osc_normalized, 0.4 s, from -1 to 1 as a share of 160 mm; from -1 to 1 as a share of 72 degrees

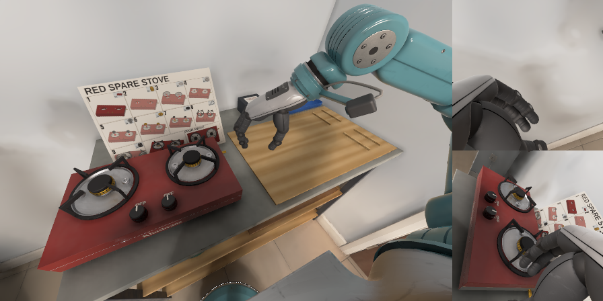R 385 -199 1039, 0 0 -100, 57 82 0, 45, tips 15 17 124, 24 77 125, 7 77 126. L 544 522 1007, 0 0 -100, -95 -31 0, 22, tips 15 -28 124, 23 -65 125, 7 -65 125. Base. Head -23 46. Camera 179 -31 1276, 64 -27 -72, -39 -92 0

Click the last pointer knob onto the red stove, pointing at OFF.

done
